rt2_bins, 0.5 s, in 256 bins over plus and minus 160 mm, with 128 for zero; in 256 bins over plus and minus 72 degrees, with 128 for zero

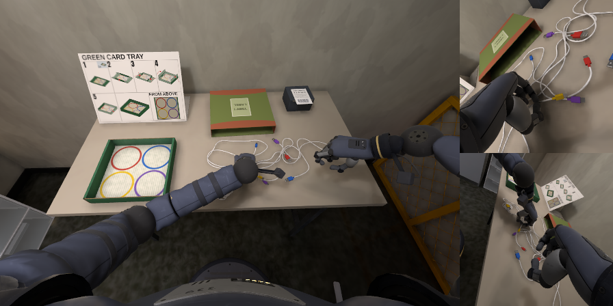R 434 -299 958, 7 16 -98, 39 90 17, 8, tips 17 30 106, 18 64 108, 6 43 74, -10 40 66, -21 39 60. L 494 -72 809, 0 0 -100, -99 12 0, 0, tips 17 -36 106, 19 -49 107, 6 -45 64, -10 -42 57, -22 -41 52. Base. Head 0 54. Camera 123 -1 1464, 58 0 -81, 0 -100 0

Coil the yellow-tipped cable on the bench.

0 128 128 128 128 128 128 234 128 128 128 128 128 128 128 128 128 128 128 128 128 128 128 109 137 130 128 127 58 254 128 128 128 128 128 128 128 128 128 128 128 128 128 128 128 128 128 128 128 128
